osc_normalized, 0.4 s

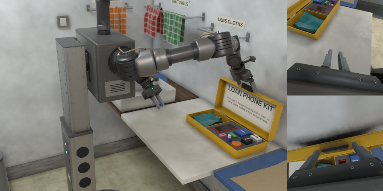R 751 -231 1049, 56 1 -83, 2 -100 0, 106. L 390 52 883, 25 -70 -66, -97 -21 -14, 20. Base. Camera -403 -1389 1648, 39 83 -39, 90 -43 1

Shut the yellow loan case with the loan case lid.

[0.002, 0.000, -0.003, 0.000, 0.000, 0.000, -0.78, 0.000, 0.000, 0.000, 0.000, 0.000, 0.000, 0.64, 0.000, 0.000, 0.000]
